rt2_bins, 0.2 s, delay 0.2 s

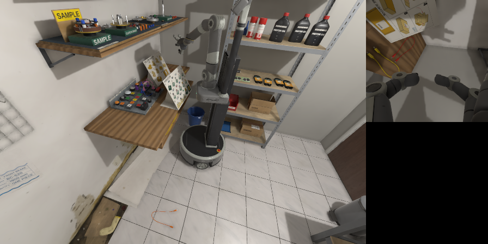R 384 -524 1210, 45 -72 -52, 27 -45 85, 30, tips 0 -28 158, 30 124 157, 0 25 161, -30 125 157. Base. Camera 268 1284 1689, 0 -75 -67, -100 -5 5

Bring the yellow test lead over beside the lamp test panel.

0 124 126 127 127 131 127 206 128 128 128 128 128 128 128 128 128 128 128 128 128 128 128
